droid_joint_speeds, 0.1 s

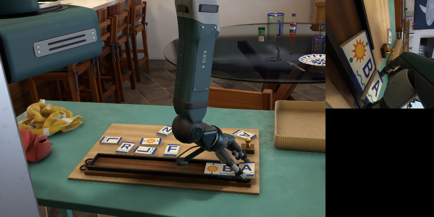R joints 18 94 96 -63 -55, 510 -162 43, 26 -60 -76, 92 40 0, 45, tips 15 6 124, 15 87 125, 6 44 68. Torso joints 943. Base. Camera -256 -573 590, 68 62 -39, 65 -76 -7

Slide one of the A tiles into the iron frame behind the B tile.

[-0.08, -0.01, 0.08, -0.01, 0.10, 0.69, 0.000, 0.000, 0.000, 0.000, 0.000, 0.000, 0.000, 0.000, 0.000, 0.000, 0.000, 0.000, 0.00]
